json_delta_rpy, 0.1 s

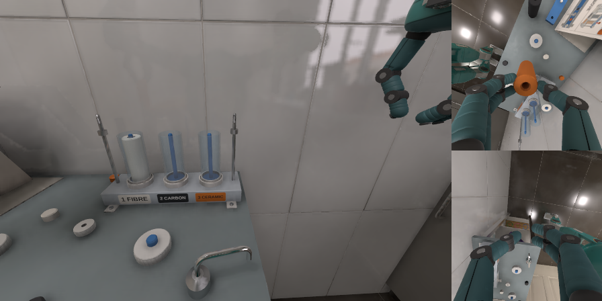R 402 -260 1044, 0 -1 -100, -98 -21 0, 16, tips 0 -17 145, 12 16 147, -12 16 147. L 405 316 1091, 0 0 -100, 90 43 0, 32, tips 0 24 145, 12 -24 147, -12 -25 146. Base. Camera 201 -2 1076, 92 -4 -39, -5 -100 0

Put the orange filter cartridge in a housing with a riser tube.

{"left": {"grip": 0.14}, "base": {"forward": 1.5, "left": -10.9, "turn_left": 0.0}}
